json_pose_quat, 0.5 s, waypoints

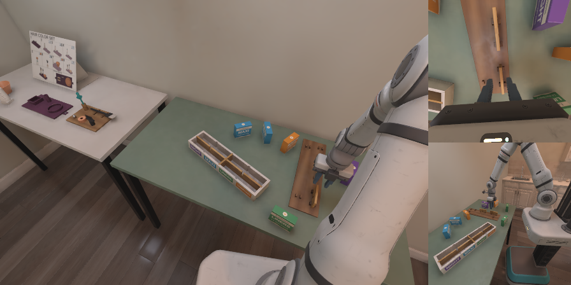R 466 -173 919, 0 1 -100, -29 -96 -1, 30. Base. Camera 2 162 1588, 67 10 -74, 15 -99 0
{"arm": {"position": [0.466, -0.173, 0.919], "rotation": [0.006, -0.989, 0.146, 0.000], "gripper": 0.030}, "base": [0.000, 0.000, 0.000]}

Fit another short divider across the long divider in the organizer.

{"arm": {"position": [0.463, -0.180, 0.906], "rotation": [0.003, -0.989, 0.145, 0.001]}, "base": [0.001, 0.000, -0.001]}
